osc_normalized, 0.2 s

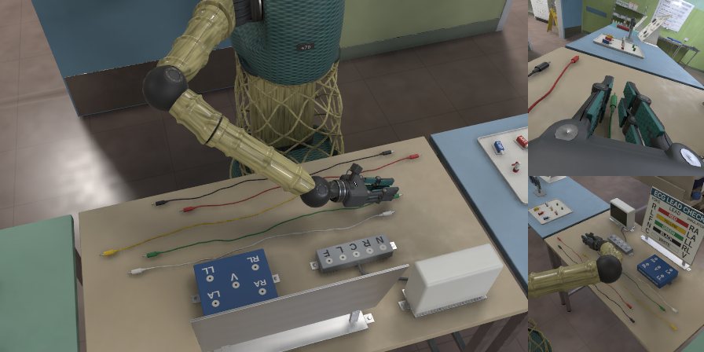R 740 102 43, -4 96 -29, 100 4 0, 21. Camera 1608 -418 1275, -63 12 -77, 21 98 -3

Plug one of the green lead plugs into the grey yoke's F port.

[0.005, 0.023, -0.021, 0.000, 0.000, 0.000, 0.63]
